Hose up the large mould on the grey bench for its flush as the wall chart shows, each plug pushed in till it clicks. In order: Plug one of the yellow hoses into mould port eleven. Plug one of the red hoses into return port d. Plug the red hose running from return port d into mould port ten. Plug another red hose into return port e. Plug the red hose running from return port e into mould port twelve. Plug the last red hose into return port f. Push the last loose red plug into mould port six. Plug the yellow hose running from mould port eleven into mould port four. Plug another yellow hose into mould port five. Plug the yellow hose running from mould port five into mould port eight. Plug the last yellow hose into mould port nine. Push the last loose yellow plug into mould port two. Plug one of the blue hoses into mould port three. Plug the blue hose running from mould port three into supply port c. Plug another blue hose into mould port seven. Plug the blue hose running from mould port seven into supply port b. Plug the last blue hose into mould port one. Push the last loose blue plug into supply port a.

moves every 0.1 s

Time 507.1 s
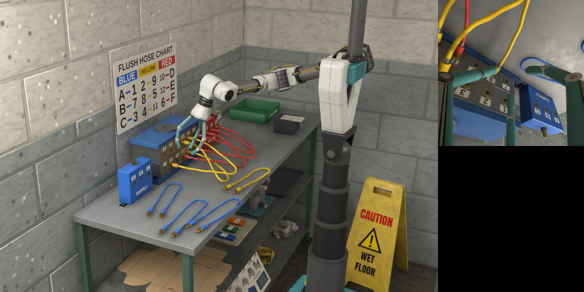C523 R466725778465594495471484406059t500464700i531518700m469518700e570663829

R576494469493480493500
R580502468493480494500
R579509468492480494500
R575518469492481495500e537514521
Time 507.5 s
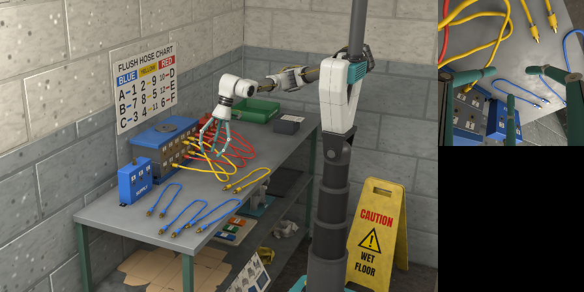C523 R491724767473594481490478403059t500464700i531518700m469518700e581666838

R558533475493484496500
R540546483494487497500
R521549491496491498500
R510544495
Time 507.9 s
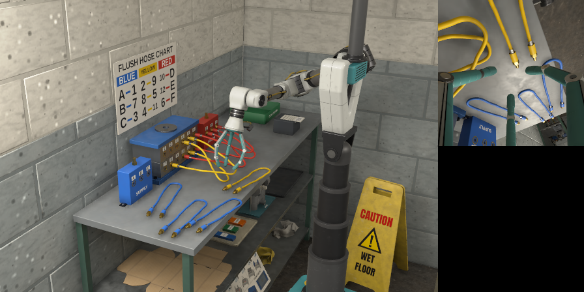C523 R507738760480594471505471404059t500464700i531518700m469518700e590672841

R504529497
R502515498
hold
R500501499
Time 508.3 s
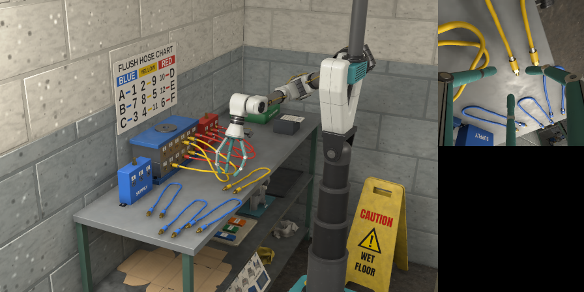C523 R507744760481593470506470405059t500464700i531518700m469518700e592676840

hold
hold
R502504499500504500500t500503500i498499500m503499500
R505510499499509499500t500506500i496498500m505498500
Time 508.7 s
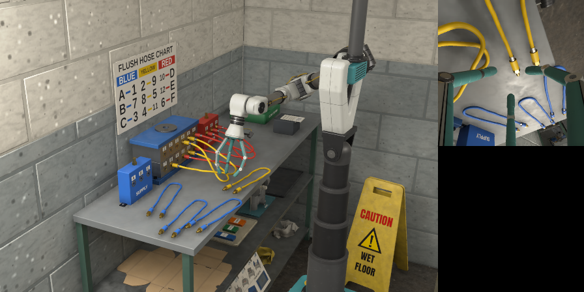C523 R507745760481593470504470405056t500466700i530517700m470517700e592676839

R508518499499513499500i496498500m505498500
R509524498500514500500t500506500i496498500m505497500
R508526498500512500500t500506500i496497500m504497500
R506525497500508500500t500506500i496497500m504497500
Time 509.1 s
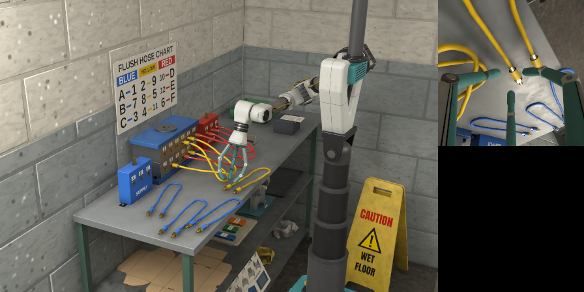C523 R510752760477593472491470405042t500474700i525514700m476514700e596681838

R504521498t500506500i496497500m504497500
R502516498t500506500i495498500m505497500
R502511498t500506500i495498500m505498500
R501507498t500506500i496498500m505498500
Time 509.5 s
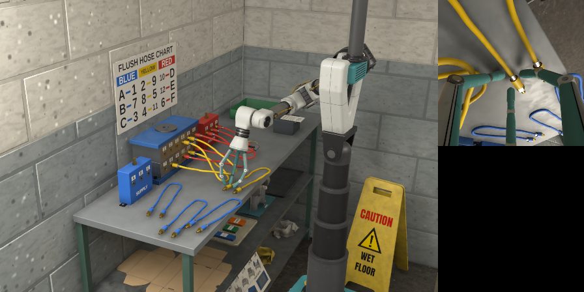C523 R510757760477593473489470405030t500481700i520512699m481511700e598684837

R501506498t500505500i496497500m505498500
R501506498t500505500i496497500m504497500
R501506497t500504500i496498500m504497500
R502506497t500503501i496498500m504497500
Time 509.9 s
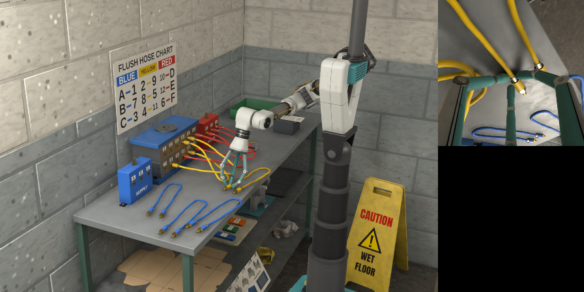C523 R510758760476593473489470405015t500491698i515509700m487507700e599685836

Rt500502501i496498500m505497500
Rt500496502i499500500m505498500
Rt500498501i498498499m502499499
Rt500512495i480488492m519490491
